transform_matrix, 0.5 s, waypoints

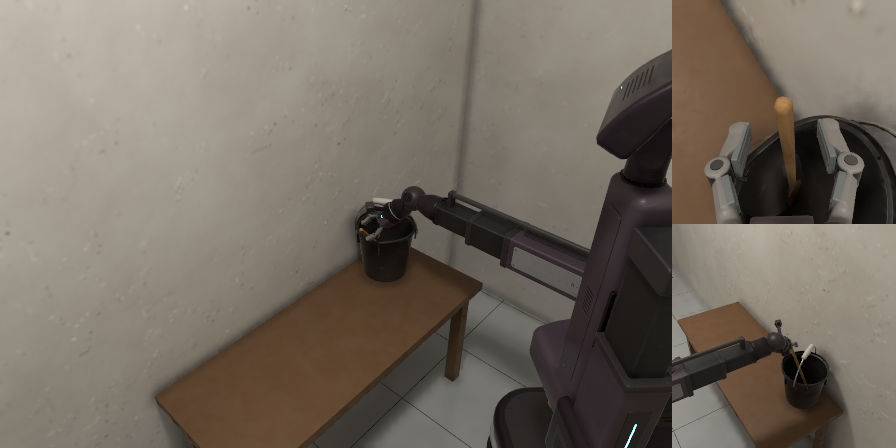R 569 592 222, 19 70 -69, 88 20 44, 46. Camera -810 659 1188, 83 2 -56, -1 -100 -4
matrix: -0.441 0.876 0.192 0.569 0.691 0.195 0.696 0.592 0.573 0.440 -0.692 0.222; gripper: 0.046

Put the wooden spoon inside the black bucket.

matrix: -0.441 0.877 0.192 0.570 0.691 0.196 0.695 0.592 0.572 0.439 -0.693 0.287
